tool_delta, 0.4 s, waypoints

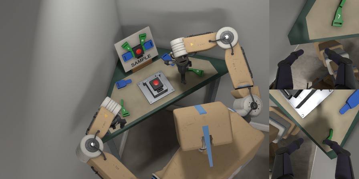R 116 1779 906, 15 99 -3, 18 0 98, 60, tips 0 -39 146, 0 38 147. L -238 1798 635, 0 100 0, 91 0 42, 60, tips 0 39 146, 0 -38 147. Base. Camera 1877, -7 90 42, 100 8 0

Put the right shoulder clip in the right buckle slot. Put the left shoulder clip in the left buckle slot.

R498500500500500500501t500500500i500500500 L499502500500500499501t500500500i500500500 B533456420
